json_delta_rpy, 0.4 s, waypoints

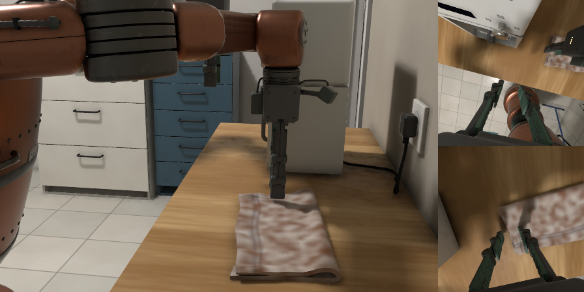R 667 145 758, 0 0 -100, 8 -100 0, 40. L 522 295 931, 0 0 -100, 0 -100 0, 40. Camera 687 -682 1064, -15 95 -28, 99 15 0

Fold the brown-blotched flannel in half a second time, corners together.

{"right": {"position": {"x": 0.0, "y": 0.3, "z": -13.6}}, "left": {"position": {"x": -0.1, "y": 0.1, "z": 0.0}}}
